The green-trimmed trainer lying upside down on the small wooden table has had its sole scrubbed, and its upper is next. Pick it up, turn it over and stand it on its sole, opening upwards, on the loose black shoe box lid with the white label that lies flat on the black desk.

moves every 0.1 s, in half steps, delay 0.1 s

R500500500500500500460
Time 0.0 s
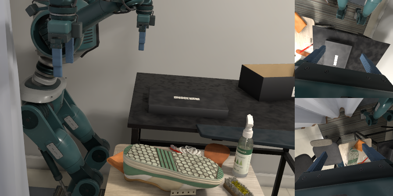C523 R449575472501600500503500600110e485532536 L499588599500600500503500600110e498541673

R507508507499498498460
R519522516498494497460
R530540526493486493500
R536558531489478488500
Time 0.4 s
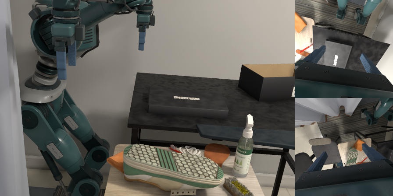C523 R452579474503600499500501600110e487533538 L499588599500600501504499600110e498541673

R538570534487472485500
R541580538487470485460
R541586538487470485460
R538592537487470485460
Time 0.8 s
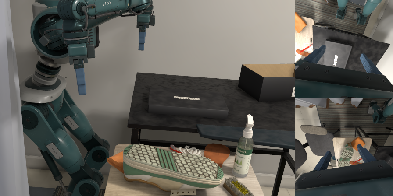C523 R461595482515598491479512597078e491536549 L499588599500600501504499600110e498541673

R537592535487470485460
R538594534487470485460
R537594533487472485460
R537592533484470484467
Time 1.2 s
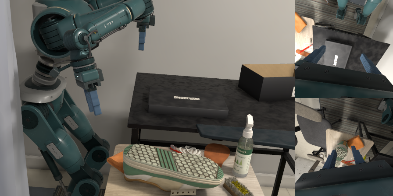C523 R469616490529595486460525588042e494541555 L499588599500600500504500600110e498541673

R539588532484470484500
R541584528487470485500
R539576524488472486500
R537564518489476488500e510546493
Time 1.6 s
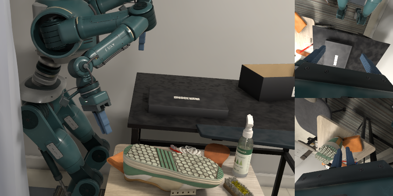C523 R478636497543589485446539574013e498552555 L499588599500600500504500600110e498541673

R532548514493486490500
R526534509
R516518506499498498500
R507506503
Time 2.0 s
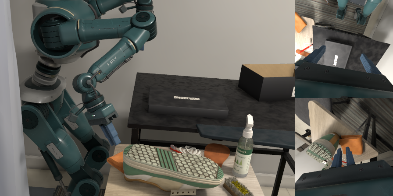C523 R484645500550585485442546567013e500560555 L499588599500600500504500600110e498541673

hold
hold
R508514497
R517530496
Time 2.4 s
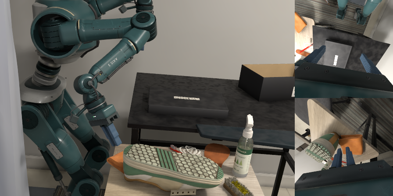C523 R485646500550585485442546567013e500560556 L499588599500600500503500600110e498541673

R524540493501500502500
R526546492
R524546493
R521544495
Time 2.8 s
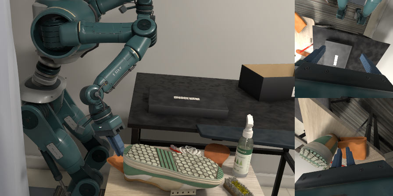C523 R490655498549586486441545567013e500566556 L499588599500600500504500600110e498541673

R517538496
R511532498
R506524498
R502518499
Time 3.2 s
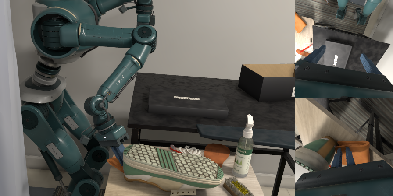C523 R493662497549586485441545567012e501571555 L499588599500600500504500600110e498541673

R502520499
hold
hold
R509520492501500502540
R516520484501500502540
